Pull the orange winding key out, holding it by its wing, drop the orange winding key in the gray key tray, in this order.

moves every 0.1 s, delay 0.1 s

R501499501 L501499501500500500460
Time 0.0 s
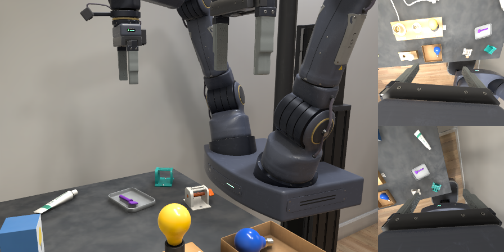C512 R463518454500600500463500593110e503463521 L518508376500600500464500593110e581460422

L500504508500500500460
L499513518501500500460
L498521527501500501500
L497527534502500501460
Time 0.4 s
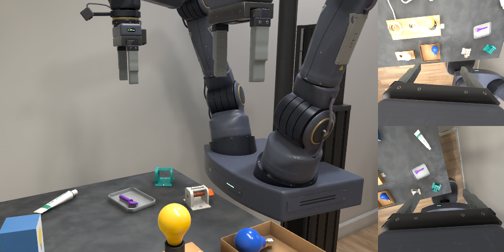C512 R463518454500600500463500593110e503463521 L518512381500600501463499593094e583460423

L497531537502500501463
L496534540502500501500
L497535539502500501500
L497536538503500501500
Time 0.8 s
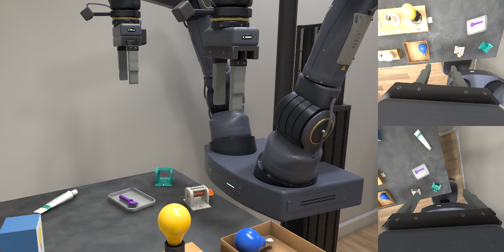C512 R463518454500600500463500593110e503463521 L516526396499600503464497593050e588461426

L497538537503500501500
L496538535502500501500
L497540534502499501500
L497542531503499502500
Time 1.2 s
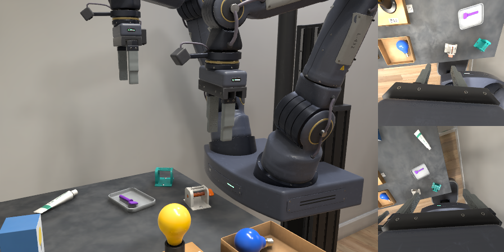C512 R463518454500600500463500593110e503463521 L514543412498600506463493593050e588461425

L497541526
L498540521502500501500
L499533514
L499526509501500501500
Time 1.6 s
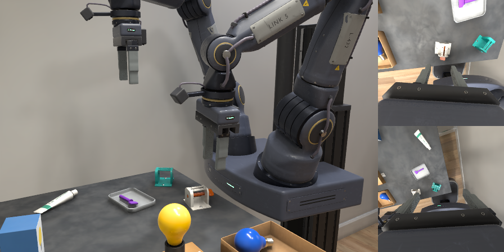C512 R463518454500600500463500593110e503463521 L513561422496599510463490592050e582461422

L500516505
hold
L500500501
hold
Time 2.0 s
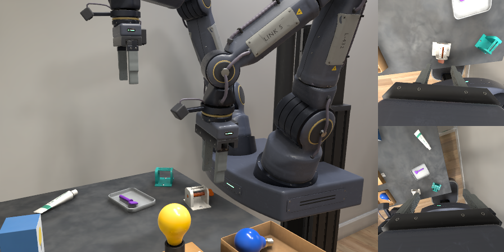C512 R463518454500600500463500593110e503463521 L512567423496599510463489592050e577461420

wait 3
L501499501
hold
L501499501
hold
hold
L501509501506500502482
L501519501512500504500
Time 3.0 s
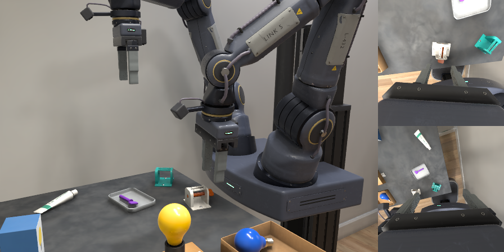C512 R463518454500600500463500593110e503463521 L512567423496599510463489592050e577461420

R500500501 L500522502511500504500
L499520504507500504500
L499517505504500502500
L500512504
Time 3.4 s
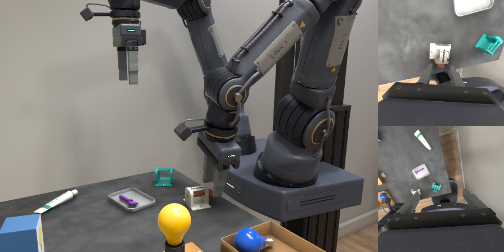C512 R462518454500600500463500593110e503463521 L512576424490596525464473589036e571462416

L500507503
hold
hold
L501499501500500501468
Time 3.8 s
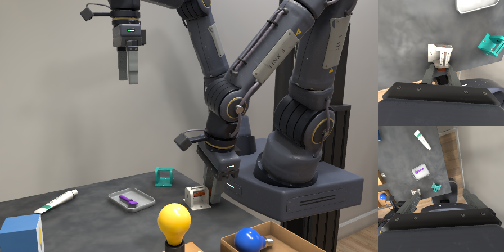C512 R463518454500600500463500593110e503463521 L512579425490596526464472589032e567463414

hold
hold
hold
hold
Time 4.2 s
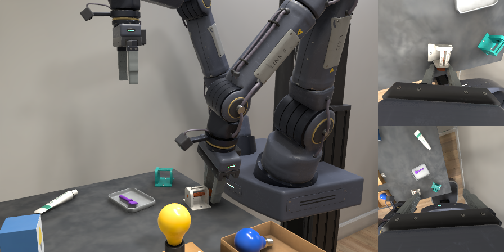C512 R463518454500600500463500593110e503463521 L512579425489596526465471589032e568463414

hold
L500499501
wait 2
L505499503
L511499505
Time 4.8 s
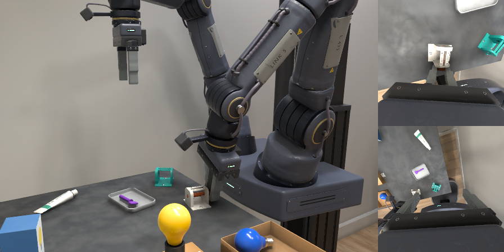C512 R463518454500600500463500593110e503463521 L512579425489596526464471589019e568463414

L519499508
L524499510
L522499509
L519499508
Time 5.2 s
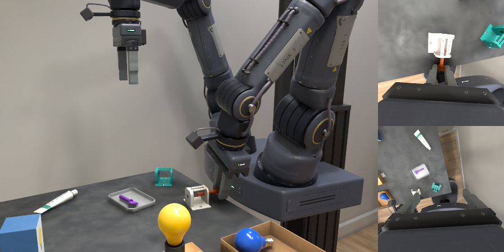C512 R463518454500600500463500593110e503463521 L518579428489596526465471589019e573461417

L514495506500500499500
L509488504
L504478502
L501473501
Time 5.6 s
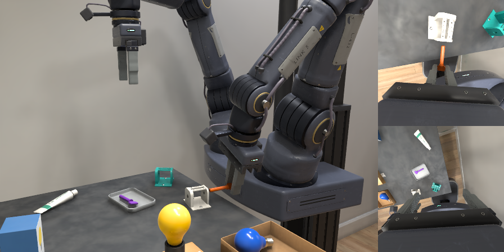C512 R462518454500600500463500593110e503463521 L524577430489596526464472589019e580460421

L500481501
L500493501
hold
hold
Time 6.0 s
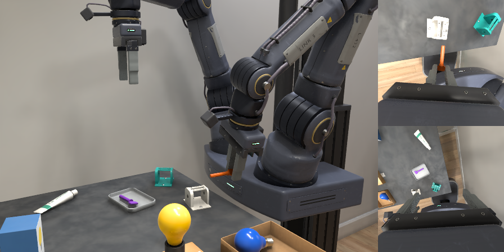C512 R463518454500600500463500593110e503463521 L524569430490596526464472589019e587460426

hold
hold
L491496500498506501500
L481493498497511501500
L475493496496515500500
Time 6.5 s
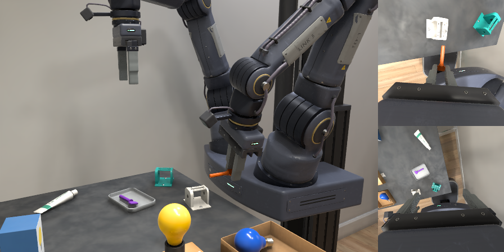C512 R463518454500600500463500593110e503463521 L523569430490596526468472590019e586460425

L471494496495517501500
L470495496495517501500
L469496495495517501500
L469497495495517502500
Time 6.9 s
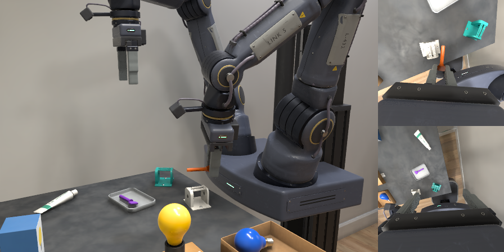C512 R462518454500600500463500593110e503463521 L511567428495598521490479597019e575461419

L469498495494518502500
L468500495494518501500
L468502496495517501500
L469503495495518501500
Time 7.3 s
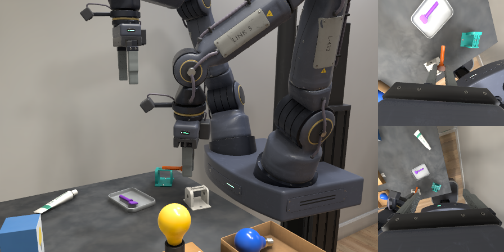C512 R463518454500600500463500593110e503463521 L497566425499599514517486598019e562463414

L469505495495518502500
L471508495495517502500
L471512495494517501500
L476516496495517501500
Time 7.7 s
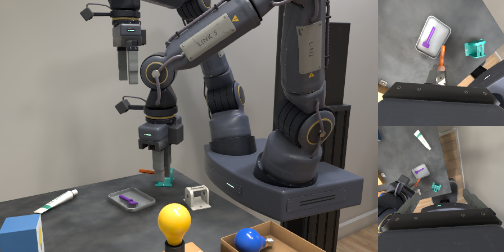C512 R463518454500600500463500593110e503463521 L483569422500600507542493590019e548467411

L482519498496515501500
L490517499497510501500
L496513500498505501500
L499507500499502501500
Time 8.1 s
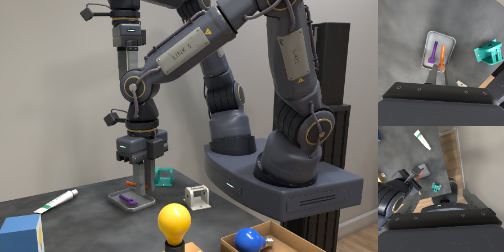C512 R462518454500600500463500593110e503463521 L475577421501600501560499580019e537472409

hold
hold
hold
L501499501500500500513
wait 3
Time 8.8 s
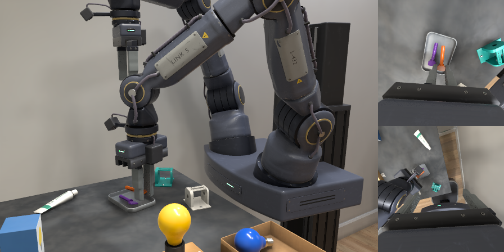C512 R462518454500600500463500593110e503463521 L475578421500600500562500579019e536472409

hold
hold
L500495500
L501486500
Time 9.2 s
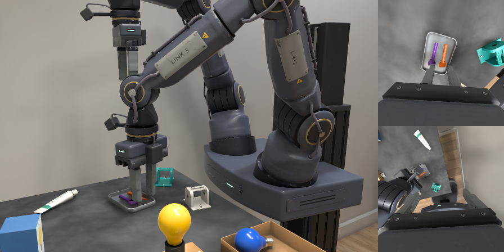C512 R462518454500600500463500593110e503463521 L475578421500600500562500579032e536472409

L501476499500500500540
L502468497500500500540
L503463495500500500540
L504463494500500500540
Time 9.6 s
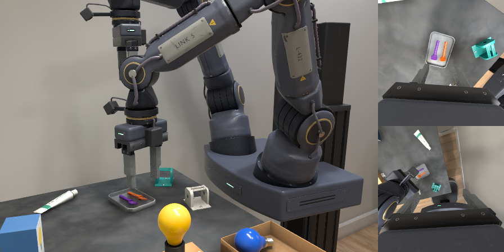C512 R462518454500600500463500593110e503463521 L475567420500600500562500579068e541470410

L503467493500500500538
L503472493
L503483495
L502492498
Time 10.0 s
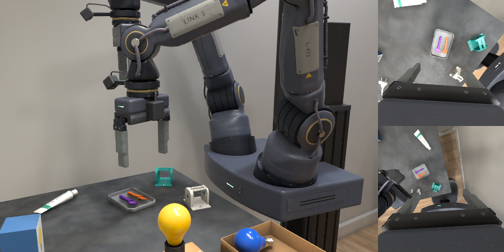C512 R463518454500600500463500593110e503463521 L476554416500600501562500579109e549466411

L501498500
hold
hold
hold
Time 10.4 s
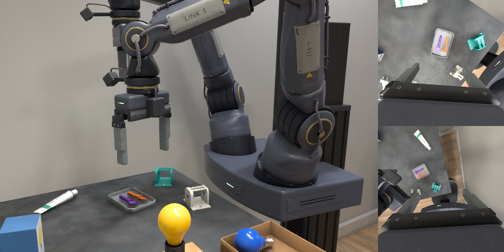C512 R462518454500600500463500593110e503463521 L476553416500600501562500579110e550466411

hold
hold
hold
hold
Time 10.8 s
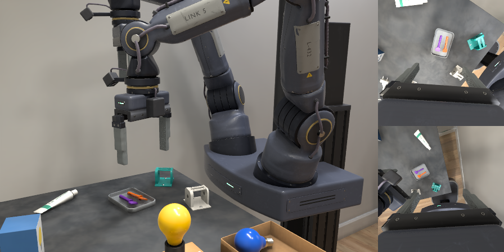C512 R463518454500600500463500593110e503463521 L476554416500600500562500579110e550466411

done
